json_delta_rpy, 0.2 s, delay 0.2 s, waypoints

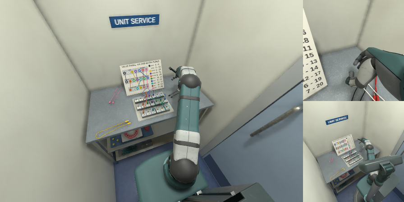R 761 -343 148, 39 22 -89, 51 -86 1, 13, tips 17 27 106, 17 67 108, 6 43 74. Base. Head -19 47. Camera 15 147 740, 65 -22 -73, -32 -95 0

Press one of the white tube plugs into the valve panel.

{"arm": {"position": {"x": 19.9, "y": -65.9, "z": -60.0}, "rotation": {"roll": -0.8, "pitch": 2.5, "yaw": -1.3}, "thumb": {"thumb_x": 0.0, "thumb_y": 0.1, "thumb_z": -0.1}, "index": {"index_x": -0.2, "index_y": -0.9, "index_z": 0.0}, "middle": {"middle_x": 0.0, "middle_y": 0.0, "middle_z": 0.1}}, "base": {"forward": -0.7, "left": 0.0, "turn_left": 0.0}, "head": {"pan": 0.3, "tilt": 0.0}}
